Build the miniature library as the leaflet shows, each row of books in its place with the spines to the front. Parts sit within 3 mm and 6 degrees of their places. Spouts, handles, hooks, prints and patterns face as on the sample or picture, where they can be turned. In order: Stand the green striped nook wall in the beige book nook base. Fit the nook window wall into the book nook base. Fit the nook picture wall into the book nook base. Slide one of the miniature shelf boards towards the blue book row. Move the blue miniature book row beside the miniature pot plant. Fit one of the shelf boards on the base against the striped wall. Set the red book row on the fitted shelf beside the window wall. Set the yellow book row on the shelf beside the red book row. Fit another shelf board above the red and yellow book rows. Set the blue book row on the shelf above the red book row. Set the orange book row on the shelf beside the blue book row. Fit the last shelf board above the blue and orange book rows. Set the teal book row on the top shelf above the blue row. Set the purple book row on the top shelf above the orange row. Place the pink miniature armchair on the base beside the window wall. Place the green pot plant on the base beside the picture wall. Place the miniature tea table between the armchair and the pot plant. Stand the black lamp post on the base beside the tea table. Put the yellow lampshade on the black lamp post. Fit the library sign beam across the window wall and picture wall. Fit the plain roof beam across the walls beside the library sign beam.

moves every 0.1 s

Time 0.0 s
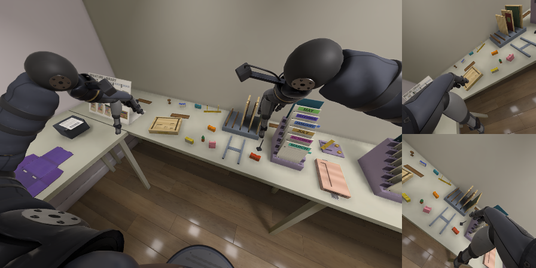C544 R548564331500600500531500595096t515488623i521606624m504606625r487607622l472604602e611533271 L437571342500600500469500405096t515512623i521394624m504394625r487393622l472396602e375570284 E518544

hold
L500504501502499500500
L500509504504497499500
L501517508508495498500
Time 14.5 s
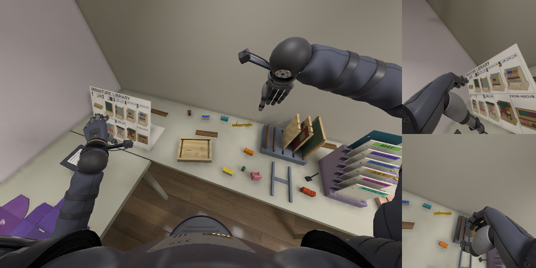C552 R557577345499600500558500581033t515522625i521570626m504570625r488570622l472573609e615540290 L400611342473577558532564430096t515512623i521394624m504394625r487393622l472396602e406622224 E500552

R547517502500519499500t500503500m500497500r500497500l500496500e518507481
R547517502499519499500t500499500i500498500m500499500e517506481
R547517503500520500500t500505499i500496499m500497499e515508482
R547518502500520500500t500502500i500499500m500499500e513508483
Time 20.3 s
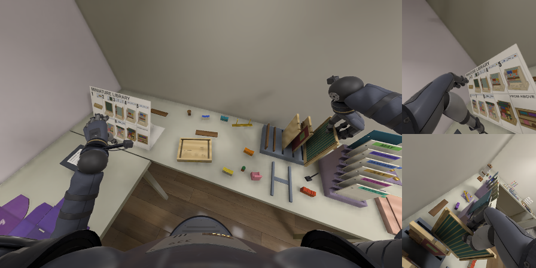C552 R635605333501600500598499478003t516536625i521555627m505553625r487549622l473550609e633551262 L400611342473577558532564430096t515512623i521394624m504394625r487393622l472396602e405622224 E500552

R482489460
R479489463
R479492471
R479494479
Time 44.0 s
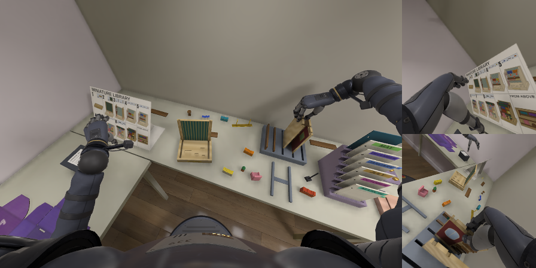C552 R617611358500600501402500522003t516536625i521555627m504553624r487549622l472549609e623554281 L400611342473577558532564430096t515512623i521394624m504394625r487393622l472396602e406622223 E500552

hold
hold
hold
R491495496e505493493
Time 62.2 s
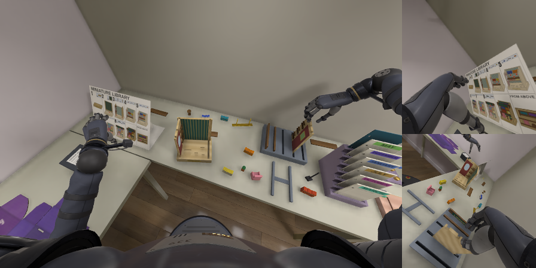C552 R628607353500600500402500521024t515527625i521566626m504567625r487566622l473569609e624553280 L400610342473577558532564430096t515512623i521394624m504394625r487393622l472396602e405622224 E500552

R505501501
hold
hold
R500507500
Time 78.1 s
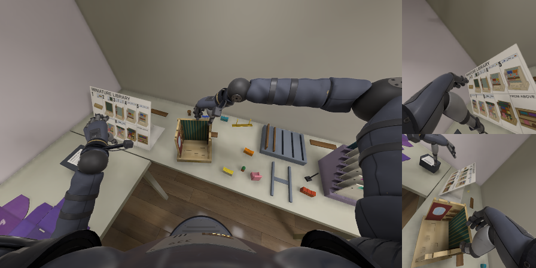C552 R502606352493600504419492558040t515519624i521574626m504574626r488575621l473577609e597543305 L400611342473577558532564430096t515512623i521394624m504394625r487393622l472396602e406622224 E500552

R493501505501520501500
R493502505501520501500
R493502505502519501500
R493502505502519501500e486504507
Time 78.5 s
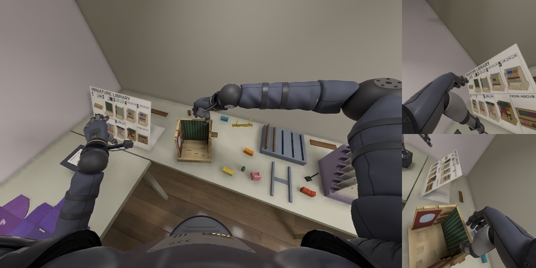C552 R499607355494599508439490579040t515519624i521574626m504574626r488575621l473577609e593545308 L400611342473577558532564430096t515512623i521394624m504394625r487393622l472396602e406622224 E500552

R492503504502519501500
R493503505502519501500
R493503505501519501500
R493503505502519501500
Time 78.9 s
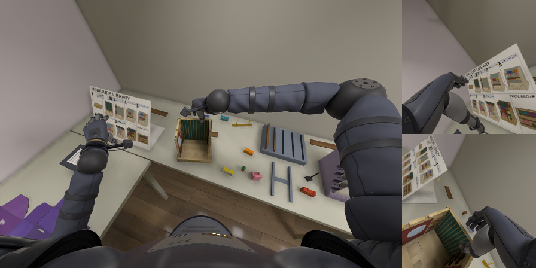C552 R496607357495599512464487592040t515519624i521574626m504574626r488575621l473577609e586547311 L400611342473577558532564430096t515512623i521394624m504394625r487393622l472396602e406622224 E500552

R493504504502519501500
R493505504502519500500
R494505505502519500500e474504507
R494504504502516500500e476501506
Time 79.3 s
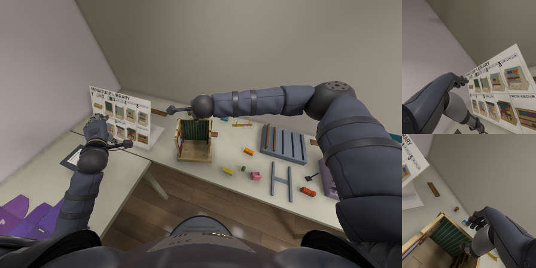C552 R494609359498599516492484598040t515519624i521574626m504574626r488575621l473577609e576551314 L400611342473577558532564430096t515512623i521394624m504394625r487393622l472396602e406622224 E500552

R496503503501512500500e481502504 Le500499500
R497502502501508499500
R499500502501505500500
R500501500500502500500
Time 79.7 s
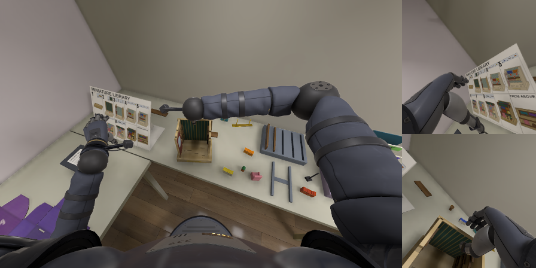C552 R492611361501598518505482598040t515519624i521574626m504574626r488575621l473577609e570552315 L400611342473577558532564430096t515512623i521394624m504394625r487393622l472396602e406622224 E500552

hold
hold
hold
R500509499
R500517499
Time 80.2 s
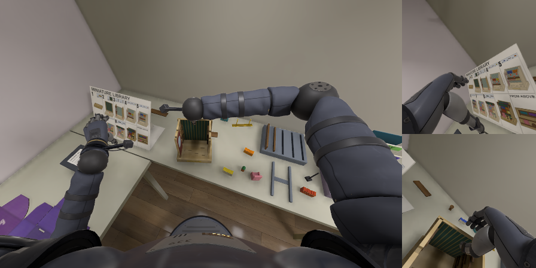C552 R492612360501598518505482598040t515519624i521574626m504574626r488575621l473577609e569552315 L400611342473577558532564430096t515512623i521394624m504394625r487393622l472396602e406622224 E500552

R500517497
R500511494
R499506493
R500502494
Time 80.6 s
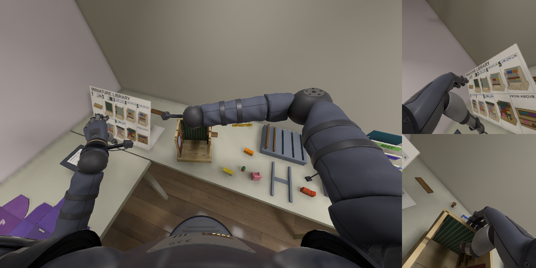C552 R492617358501598517505482598040t515519624i521574626m504574626r488575621l473577609e569556315 L400611342473577558532564430096t515512623i521394624m504394625r487393622l472396602e406622224 E500552

R500500496
hold
hold
R500495502m500500499
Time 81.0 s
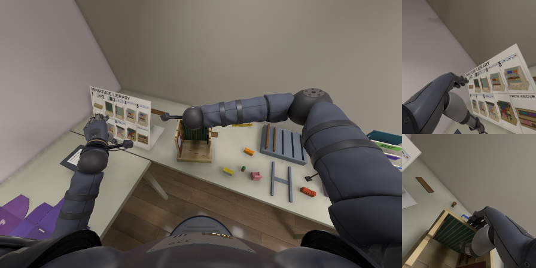C552 R492617358501598517505483598040t515519624i521575626m504574626r488575621l473577609e569556315 L400611342473577558532564430096t515512623i521394624m504394625r487393622l472396602e406622224 E500552

R500490504
R500486504
R501485502e502489500
R501488500 Le500500500
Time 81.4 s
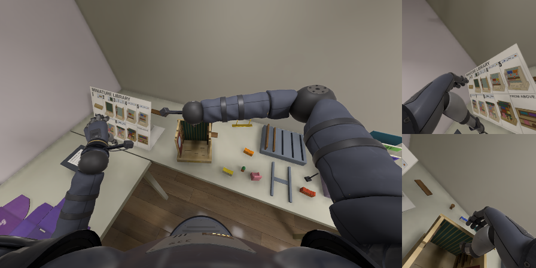C552 R492613359501598518505482598040t515519624i521575626m504574625r488575621l473577609e570554315 L400612342473577558532564430096t515512623i521394624m504394625r487393622l472396602e406622223 E500552

R500493499
R500498499
hold
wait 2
Rt500499500i500501500m500499500
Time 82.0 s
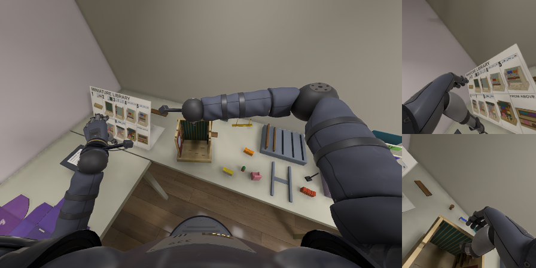C552 R492610359501598517505483598040t515519624i521575626m504574625r488575621l473577609e570552315 L400611342473577558532564430096t515512623i521394624m504394625r487393622l472396602e406622224 E500552

Rt500493501i499509501m500491496r500494498l500499500
Rt500482501i497520501m501478480r501478487l502485496
Rt500474499i495526498m502472461r502467468l506466481
Rt501477498i496521497m502481457r502473454l506466463
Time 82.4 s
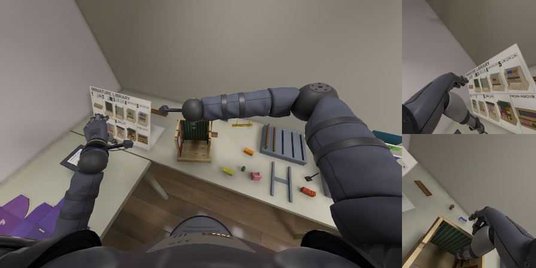C552 R492610359501598517505483598060t515497625i517598626m505547594r489545597l477550597e570552315 L400611342473577558532564430096t515512623i521394624m504394625r487393622l472396602e406622224 E500552

Rt500486497m501493473r502489462l504480460
Ri499504499r501499479l501496472
Rm500500497l500500487
Rl500500496
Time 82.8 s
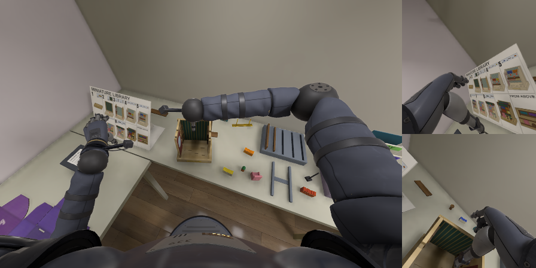C552 R492610359501598517505483598071t515488623i515606624m506544575r490540567l479539561e570552315 L400611342473577558532564430096t515512623i521394624m504394625r487393622l472396602e406622224 E500552

R502497497t500508502i499495502r500500499l500500498
R507493490t500509502m500500499e507492499
R513488481i500496501
R519484472t500504500i500494501
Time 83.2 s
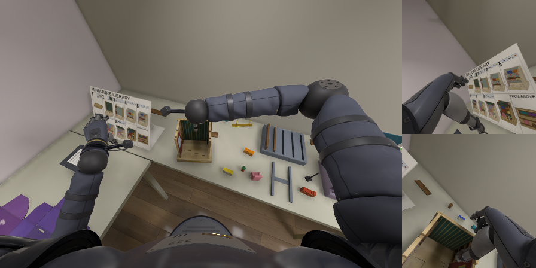C552 R496607353501598518505482598060t515497625i515600625m506544574r490540567l479539560e573550315 L400611342473577558532564430096t515512623i521394624m504394625r487393622l472396602e406622224 E500552

R521483470t500503499i500494500
R518484474t500503500i500495500
R513488482t500505500i500497500
R507493489499500499500t500506500i500495500e506492498
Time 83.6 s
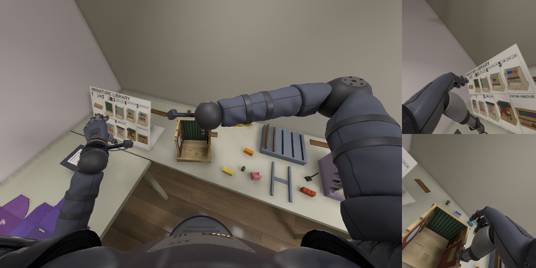C552 R503601343501598518505482598052t515502625i515594626m506544574r490540567l479539560e581547313 L400611342473577558532564430096t515512623i521394624m504394625r487393622l472396602e405622224 E500552

R503497494
R501499498t500504500i500496500
Rt500505500i500496500
Ri500496500
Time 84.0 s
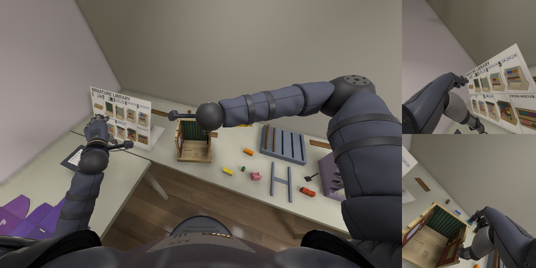C552 R503601342501599517505483598043t515508624i515587626m506544574r490540567l479539560e582546312 L400612342473577558532564430096t515512623i521394624m504394625r487393622l472396602e406622223 E500552

Rt500504500i500496500
Rt500504500i500496500
Rt500504500i500496500 B501500502
Ri500496500 B507500512
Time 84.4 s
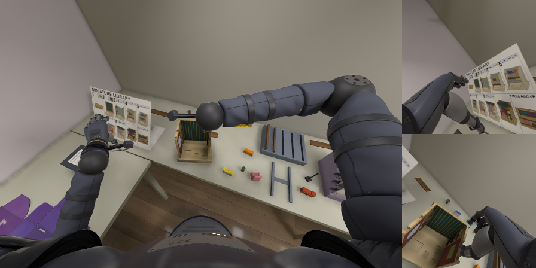C552 R503601342501599517505483598035t515513624i515583626m506544574r490540567l479539560e582546312 L400612342473577558532564431096t515512623i521394624m504394625r487393622l472396602e406622224 E500552

Rt500503500i500495500 B517500528
R499501502t500503500i500495500 L499501501 B527501546
Rt500503500i500495500 L498503503 B534502559
R497502503t500504500i500495500 L497503502 B539502565
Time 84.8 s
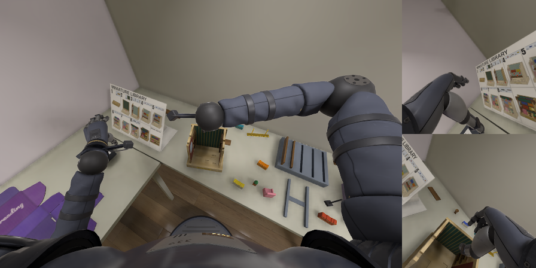C552 R503601342501599517505483598029t515516624i515577626m506544574r490540567l479539560e584546308 L400612341473577558532564430096t515512623i521394624m504394625r487393622l472396602e406622223 E500552

R497500500500499500500t500504500i500495500 B540502565
R499499499t500504500i500494500 B538502563
Rt500504500i500494500 B533502556
Rt500504500i500494500 B525501541
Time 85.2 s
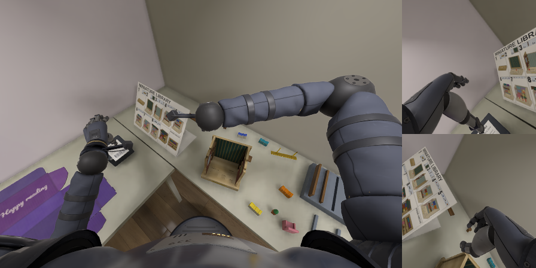C552 R503601342501599517504483598021t515521624i515570626m506544574r490540567l479539560e583546309 L400612341473577558532564430096t515512623i521394624m504394625r487393622l472396602e406622222 E500552

R501499498t500504500i500494500 L501499499 B514501523
R502499497t500504500i500494500
R503498496t500504500i500494500 L503497498
Rt500505500i500494500
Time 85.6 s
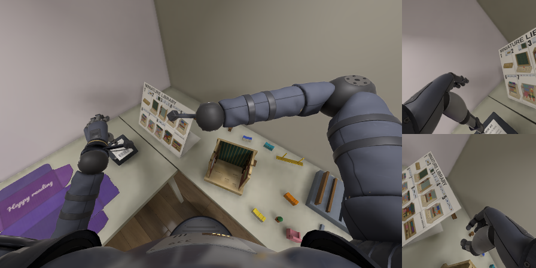C552 R503601342501598517504483598013t515526624i515563626m506544574r490540567l479539560e582546313 L400611342473577558532564431096t515512623i521394624m504394625r487393622l472396602e406622224 E500552

R501500500500501500500t500505500i500494500
Rt500505500i500494500
Rt500505500
Rt500505500
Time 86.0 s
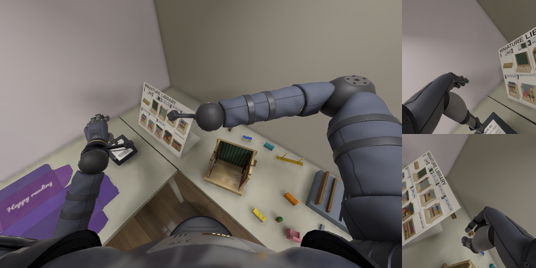C552 R503601342501599517505483598003t515532625i516557626m506544574r490540567l479539560e582546312 L400612342473577558532564430096t515512623i521394624m504394625r487393622l472396602e406622223 E500552

Rt500505500
R500500500t500501499i500499499
Rt500503500i500500499
R503498500500499500500
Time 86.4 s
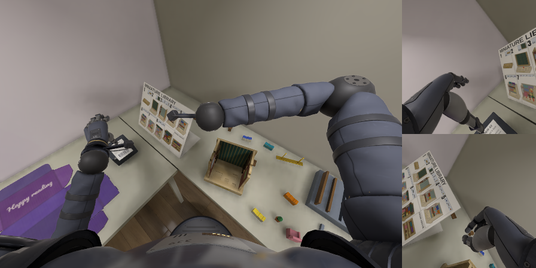C552 R503601342501599517505483598000t515535624i516555625m506544574r490540567l479539560e582546312 L400612342473577558532564430096t515512623i521394624m504394625r487393622l472396602e406622223 E500552

R510493498499496500500
R521490496498492500500
R534492496498487500500
R545497496497484500500e559494466
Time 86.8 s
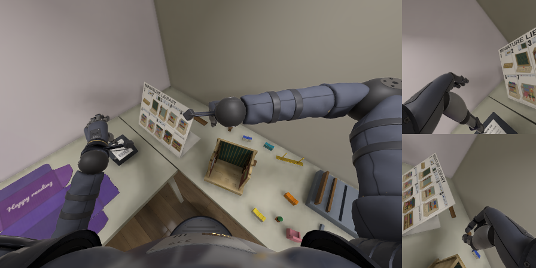C552 R514598341499599515490485598000t515537625i516556625m506544574r490540567l479539560e595544307 L400612342473577558532564430096t515512623i521394624m504394625r487393622l472396602e406622223 E500552

R551503495496483500500
R551509495497482500500
R549518495497482499500
R546525496497482499500
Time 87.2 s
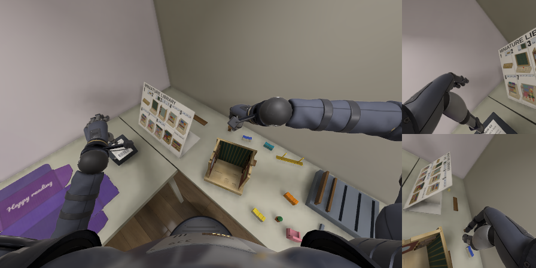C552 R535603339497600509465490593000t515537625i516556625m506544574r490540567l479539560e619546287 L400611342473577558532564430096t515512623i521394624m504394625r487393622l472396602e406622224 E500552

R541531496496482499500
R536537496497482498500e521507468
R530542496497482498500e513504479
R525546496497482498500
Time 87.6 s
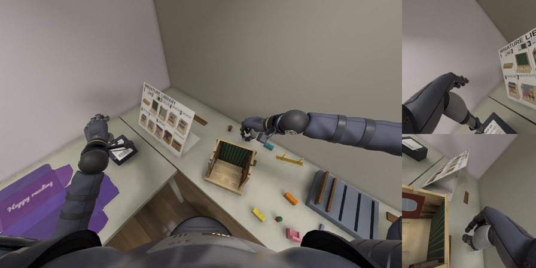C552 R550620336498600503441496581000t515537625i516556625m506544574r490540567l479539560e629549272 L400612342473577558532564430096t515512623i521394624m504394625r487393622l472396602e406622224 E500552

R521549497497482498500
R518550497498483498500
R515550497499487498500
R512547497500492499500e494510510
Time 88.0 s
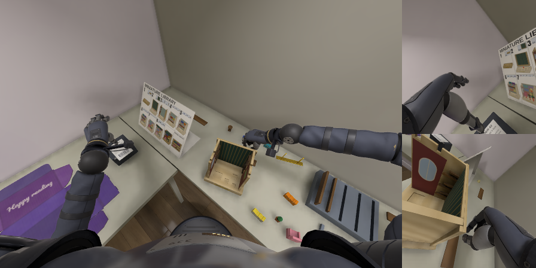C552 R558642335500600500425500567000t515537625i516556625m506544574r490540567l479539560e628554273 L400612342473577558532564430096t515512623i521394624m504394625r487393622l472396602e406622223 E500552

R509539497500496499500
R506529498
R503519499
R502509500
